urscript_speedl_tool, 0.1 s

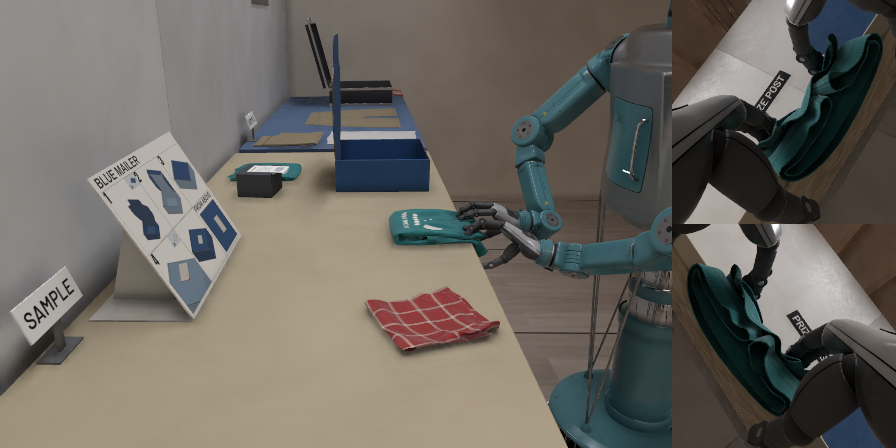R 329 520 1393, -92 38 4, -38 -87 -33, 69, tips 15 5 124, 21 91 125, 4 89 125. L 324 522 1257, -92 39 5, 35 86 -36, 76, tips 15 -6 124, 21 -104 125, 4 -89 125. Base. Camera 503, -1 34 94, 100 2 0

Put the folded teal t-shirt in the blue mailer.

speedl(in_tool([0.002, 0.014, 0.004, 0.00, 0.00, 0.00]), a=5) # right
rq_move(94) # right
set_thumb([0.000, 0.023, 0.000]) # right
set_index([0.000, 0.000, 0.000]) # right
set_middle([0.000, -0.014, 0.000]) # right
speedl(in_tool([0.003, -0.010, 0.000, 0.00, 0.00, 0.00]), a=5) # left
rq_move(68) # left
set_thumb([0.000, -0.014, 0.000]) # left
set_index([0.000, 0.000, 0.000]) # left
set_middle([0.000, 0.014, 0.000]) # left
set_base([0.000, 0.000, 0.00])
